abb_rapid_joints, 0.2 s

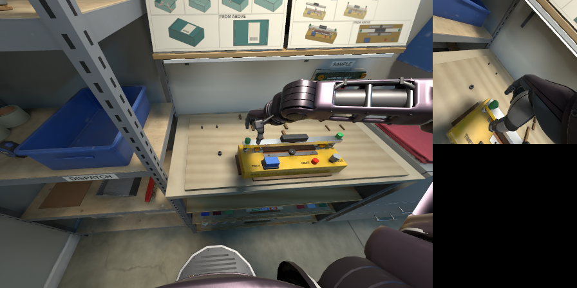R joints 125 57 -121 128 71 -57 62, 461 -150 210, 0 0 -100, 96 27 0, 41, tips 12 3 105, 12 76 106, 5 37 62, -8 33 55, -18 34 49. Torso joints 687. Base. Camera 129 -8 546, 66 -4 -75, -7 -100 0
MoveAbsJ [124.6,56.7,-120.7,127.8,71.2,-57.1,62.2], vmax, fine, tool0;
g_MoveTo 40.5;
Set_thumb [12.2,3.0,104.8];
Set_index [12.2,75.7,105.5];
Set_middle [4.7,36.5,62.4];
Set_ring [-8.2,33.3,55.2];
Set_little [-18.3,33.7,48.9];
Set_torso [687.5];
Set_base [0.0,0.0,0.0];

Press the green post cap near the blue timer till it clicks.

MoveAbsJ [128.9,59.3,-121.3,134.1,72.9,-59.8,64.5], vmax, fine, tool0;
g_MoveTo 41.1;
Set_thumb [12.7,3.1,105.0];
Set_index [12.1,76.1,105.4];
Set_middle [4.7,36.6,62.0];
Set_ring [-8.3,33.4,55.0];
Set_little [-17.3,32.7,49.8];
Set_base [0.1,-0.2,0.0];
